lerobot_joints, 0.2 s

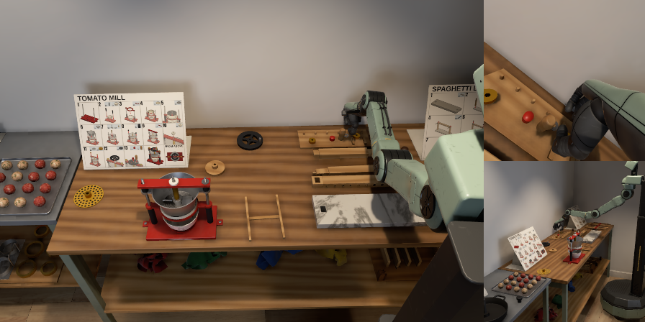R joints 0 48 46 6 -58 -9, 868 38 850, -1 0 -100, 99 14 -1, 19, tips 22 30 129, 23 83 130, 8 52 90, -13 48 80. Torso joints 623. Base. Camera -423 375 1948, 70 7 -72, 8 -100 -2
{"j1.pos": -0.1, "j2.pos": 48.3, "j3.pos": 45.6, "j4.pos": 5.7, "j5.pos": -58.0, "j6.pos": -9.5, "grip.pos": 16, "thumb_x.pos": 22.1, "thumb_y.pos": 29.8, "thumb_z.pos": 128.5, "index_x.pos": 22.8, "index_y.pos": 82.9, "index_z.pos": 130.2, "middle_x.pos": 7.6, "middle_y.pos": 52.1, "middle_z.pos": 89.9, "ring_x.pos": -13.5, "ring_y.pos": 48.4, "ring_z.pos": 79.9, "t1.pos": 622.9, "forward.pos": 0.0, "left.pos": 0.0, "turn_left.pos": 0.0}

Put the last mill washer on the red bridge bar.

{"j1.pos": -0.2, "j2.pos": 48.1, "j3.pos": 44.2, "j4.pos": 5.6, "j5.pos": -55.7, "j6.pos": -9.6, "grip.pos": 16, "thumb_x.pos": 22.1, "thumb_y.pos": 29.8, "thumb_z.pos": 128.5, "index_x.pos": 22.7, "index_y.pos": 82.8, "index_z.pos": 131.0, "middle_x.pos": 7.6, "middle_y.pos": 52.1, "middle_z.pos": 90.0, "ring_x.pos": -13.5, "ring_y.pos": 48.9, "ring_z.pos": 79.5, "t1.pos": 623.0, "forward.pos": 0.0, "left.pos": 0.0, "turn_left.pos": 0.0}
